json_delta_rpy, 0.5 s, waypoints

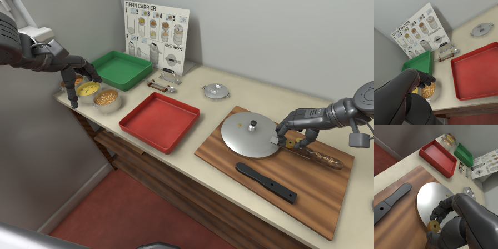R 499 -403 900, 0 0 -100, 35 94 0, 19, tips 15 30 124, 23 64 125, 6 65 125, -10 42 58, -22 41 52. L 467 192 1051, 0 0 -100, -100 0 0, 96, tips 15 12 123, 21 -106 124, 4 -106 125, -13 -107 122, -28 -104 102. Base. Camera 118 -206 1368, 64 20 -75, 23 -97 -7

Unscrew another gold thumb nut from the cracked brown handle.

{"right": {"position": {"x": -59.0, "y": 0.0, "z": -56.2}, "rotation": {"roll": 0.1, "pitch": 0.1, "yaw": 0.0}, "grip": 0.04, "thumb": {"thumb_x": 1.1, "thumb_y": 14.1, "thumb_z": -3.0}, "index": {"index_x": -0.7, "index_y": -5.5, "index_z": -1.1}, "middle": {"middle_x": 0.1, "middle_y": -10.0, "middle_z": -4.0}, "ring": {"ring_x": -1.0, "ring_y": 1.3, "ring_z": -2.0}, "little": {"little_x": 0.2, "little_y": 0.0, "little_z": -0.4}}, "left": {"position": {"x": -0.4, "y": -0.3, "z": 0.3}, "rotation": {"roll": 0.1, "pitch": 0.0, "yaw": 0.0}}, "base": {"forward": 0.0, "left": -0.1, "turn_left": 0.0}}
